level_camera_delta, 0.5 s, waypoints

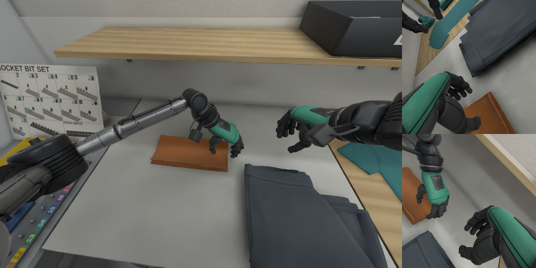R 216 312 281, -4 99 16, -23 -16 96, 30, tips 15 24 125, 21 69 125, 4 69 126, -13 70 121, -28 72 109. L 69 438 344, -5 100 6, -99 -6 12, 49, tips 15 -15 124, 21 -79 125, 4 -79 125, -13 -79 121, -28 -81 109. Base. Head 8 38. Camera 1297, -1 71 70, 100 2 0

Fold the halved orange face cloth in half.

R500500500500500500501t500500500l500500500 L500541500500500501501t500500500i500501500m500500500r500500500l500500500 B500500500 E500499
